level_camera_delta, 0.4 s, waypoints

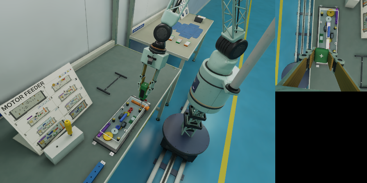R 130 671 747, -12 98 -18, -83 0 56, 41. Base. Camera 1705, 9 68 73, 99 -13 0

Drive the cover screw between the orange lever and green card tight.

R500500500500501500489 B500500500
